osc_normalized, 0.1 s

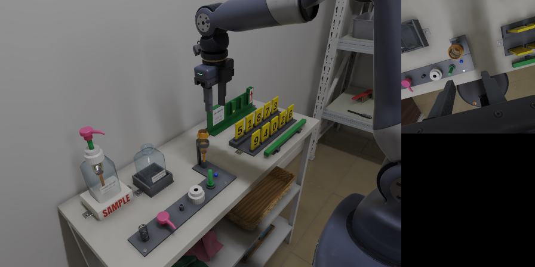R 533 -24 1057, 0 0 -100, -7 -100 0, 44. Base. Camera 127 532 1400, 54 -65 -54, -78 -62 -4

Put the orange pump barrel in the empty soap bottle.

[0.064, 0.025, -0.080, -0.005, 0.008, -0.010, 0.19, 0.000, 0.000, 0.000]
